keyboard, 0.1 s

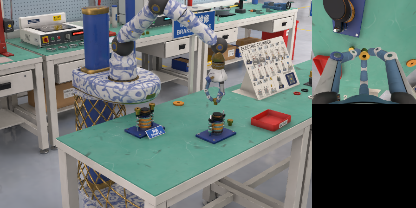R 286 710 1973, 0 100 -1, -44 0 90, 21, tips 0 -18 146, 16 9 146, -17 10 146. Base. Camera 848, 0 35 94, 100 -1 0

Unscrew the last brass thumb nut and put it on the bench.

> d3 f19 w16 e3 x14
